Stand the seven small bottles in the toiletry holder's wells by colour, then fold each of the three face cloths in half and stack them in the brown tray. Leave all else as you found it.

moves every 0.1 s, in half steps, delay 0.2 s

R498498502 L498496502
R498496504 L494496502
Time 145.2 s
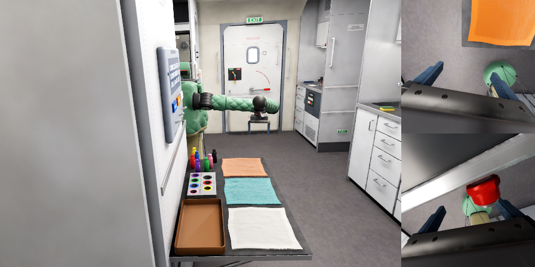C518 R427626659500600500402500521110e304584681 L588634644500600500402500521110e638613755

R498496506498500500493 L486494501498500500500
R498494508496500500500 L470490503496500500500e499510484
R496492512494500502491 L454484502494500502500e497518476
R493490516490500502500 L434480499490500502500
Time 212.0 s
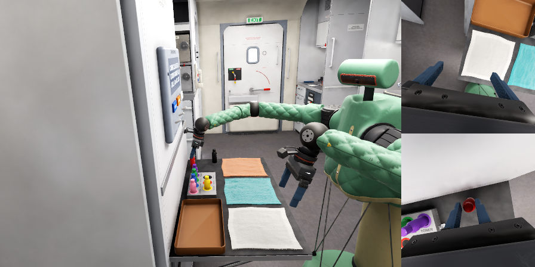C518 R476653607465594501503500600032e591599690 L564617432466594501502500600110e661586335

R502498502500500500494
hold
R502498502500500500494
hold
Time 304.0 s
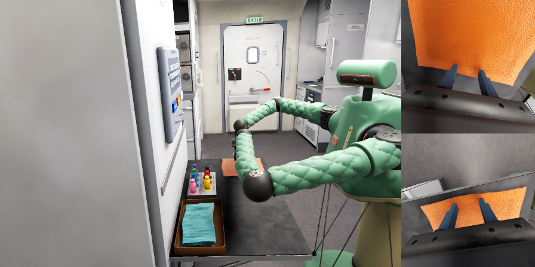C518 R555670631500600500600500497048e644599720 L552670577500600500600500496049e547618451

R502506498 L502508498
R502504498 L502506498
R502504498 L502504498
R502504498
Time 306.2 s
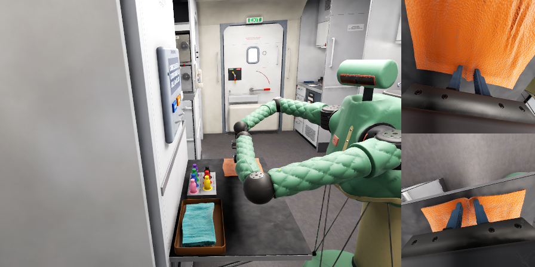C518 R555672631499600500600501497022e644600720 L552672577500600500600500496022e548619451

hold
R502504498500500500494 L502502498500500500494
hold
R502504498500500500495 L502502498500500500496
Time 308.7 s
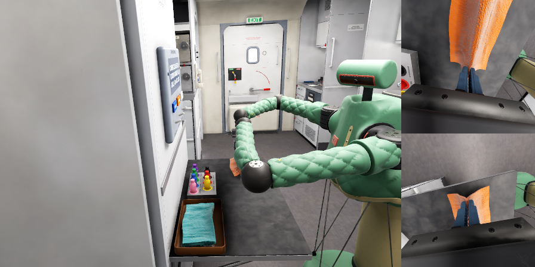C518 R555649631499600499600501497005e645595720 L552649577500600500600500496005e546606452

R502466498 L502468498
R502470498 L502470498
R502472498 L502472498
R502474498 L502476498
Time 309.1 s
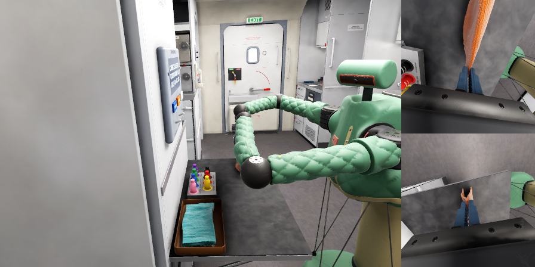C518 R555642631499600499600500497005e645593720 L552642577500600500600500496005e546603452

R502478498 L502480498
R502482498 L502482498
R502488498 L502488498
hold
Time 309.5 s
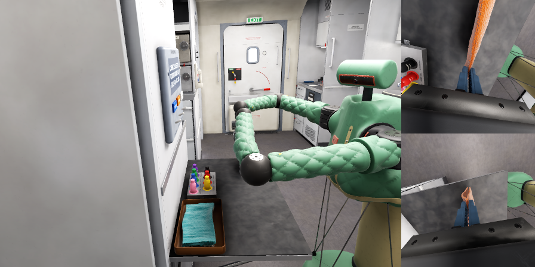C518 R555638631499600500600501497005e644593720 L552638577500600500600500496005e545601453

hold
hold
hold
R502498496 L502498496
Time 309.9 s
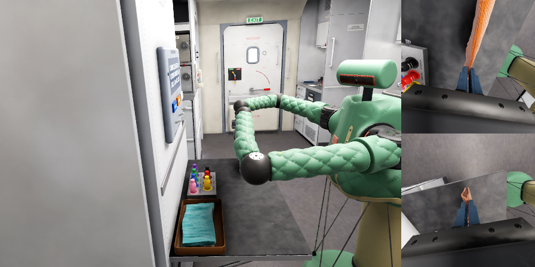C518 R555638631499600500600500497005e644592720 L552637577500600500600500496005e545600453

R502498494 L502498494
hold
hold
hold
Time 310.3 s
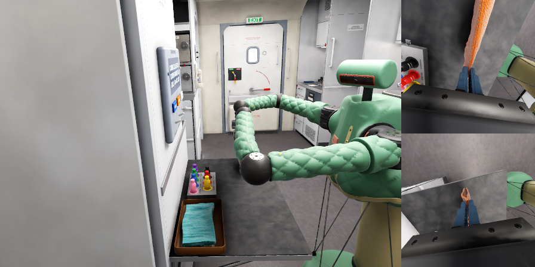C518 R555638630499600500600500497005e644593720 L552637577500600500600500496005e545600452

hold
hold
hold
R500490492e488492496 L500492492
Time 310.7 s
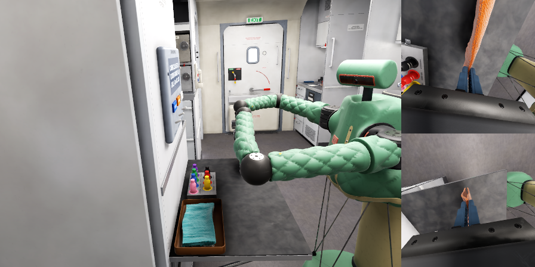C518 R555638630499600500600501497005e644593720 L552637577500600500600500496005e545600452

R500484488 L501486486
R499478482 L499480482
R499476476 L499476478e503488486
R497476470e466494489 L499476470
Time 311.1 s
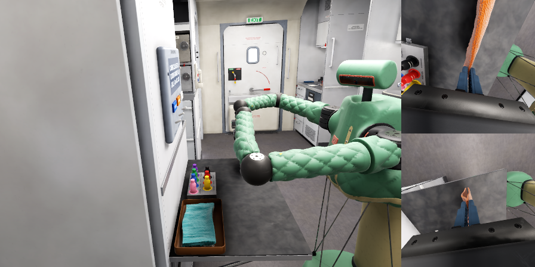C518 R555635628499600500600501497005e642591719 L552635574500600500600500497005e546600450

R497476464 L497478462
R496482454 L496484454e505498462
R492482448e447490478 L494482448
R494492440e441486474 L494492440
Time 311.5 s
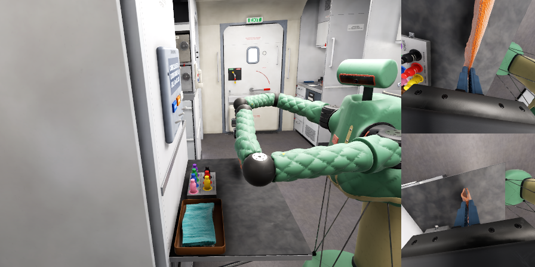C518 R554631620499600500600501497005e634590716 L551631567499600500600501496005e547597443

R493492432e433492469 L493494434
R493498428e429502465 L493500428
R491498426e428494459 L489498426
R491498426 L491498428
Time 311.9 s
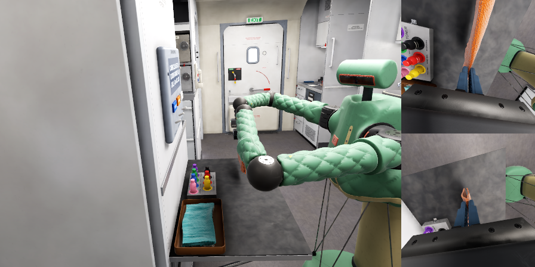C518 R552630606499600500600501497005e621587710 L548630553499600500600501496005e550596428

R491494426500500500500 L491496428
R491494428 L491496428
R491498426 L493498426
R491498426 L493496426
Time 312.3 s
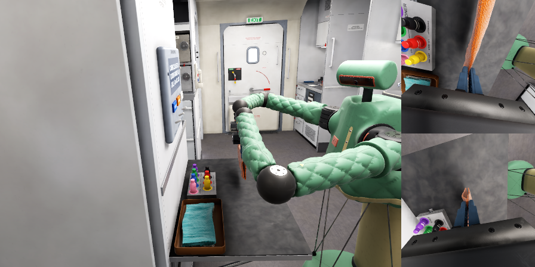C518 R549630592500600500600500497005e606585701 L546630539500600500600500496005e556598413

R491496424 L491496426
R491496426e436496445 L491496426
R491498426e438492444 L491496426
R491498428e440494440 L491496428
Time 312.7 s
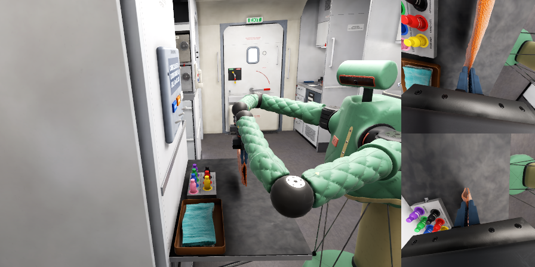C518 R547630576500600500600500497005e592584690 L543630522500600500600500496005e564599399

R491498424 L491498424
R491496424 L491498424
R491496430 L491498430
R496496460 L496498460
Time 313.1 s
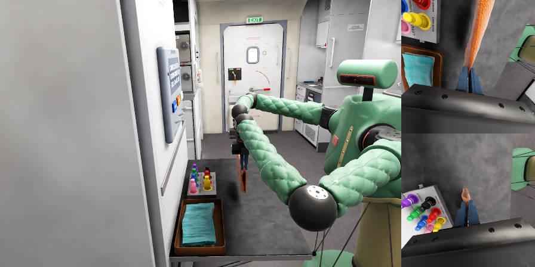C518 R544630559500600500600500497005e580582677 L541630506500600500600500496005e573599385

L500496488
hold
R504498504
hold
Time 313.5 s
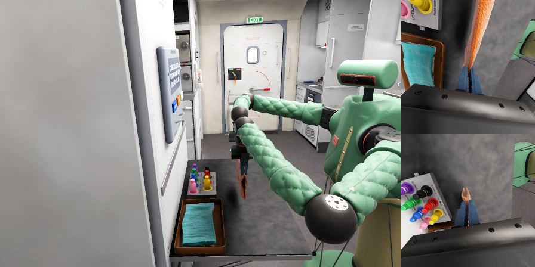C518 R543630552500600500600500497005e577582673 L540630498500600500600500496005e576600381

hold
L502498500
L502498502
hold
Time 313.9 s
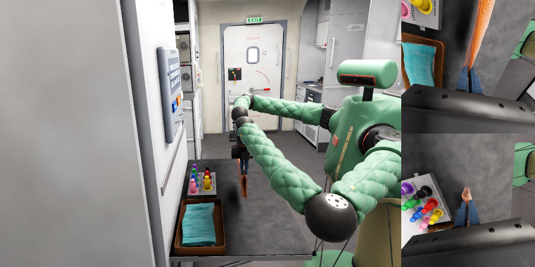C518 R543630552500600500600500497005e576582673 L540630498500600500600500496005e577600381

hold
hold
hold
hold
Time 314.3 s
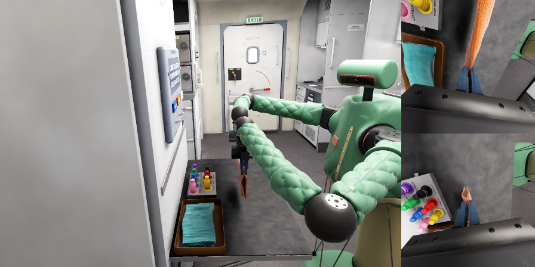C518 R543630552500600500600500497005e576582673 L540630499500600500600500496005e576600381

hold
hold
R497496470500500502500 L497496470500500502500
R492496438500500506500e460494444 L492496440500500504500
